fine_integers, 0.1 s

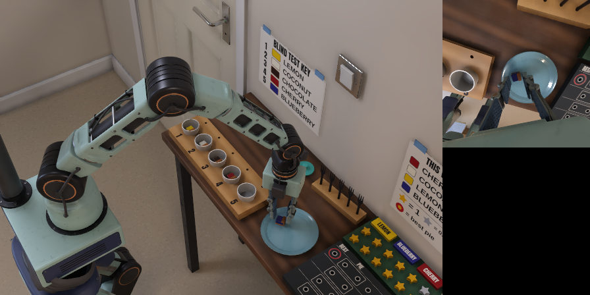R 497 -224 866, 1 -1 -100, 55 -83 1, 32. Base. Camera -136 -929 2164, 36 57 -74, 83 -56 -2
49716,-22395,86580,29975,9081,90,3150,0,0,0

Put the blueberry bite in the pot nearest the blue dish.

49715,-22395,85980,29972,9079,94,3149,4,-1,0
